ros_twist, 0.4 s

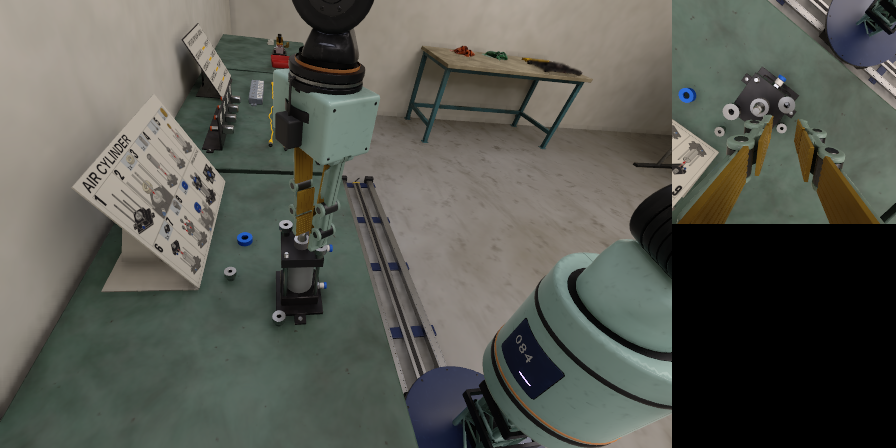R 601 -147 1075, 0 -1 -100, -50 87 -1, 33. Camera 660 254 1433, -19 -74 -64, -98 14 12

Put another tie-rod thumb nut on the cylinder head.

twist: {linear: {x: 0.101, y: 0.060, z: -0.108}, angular: {x: 0.00, y: -0.01, z: 1.44}}
gripper: {position: 0.043}
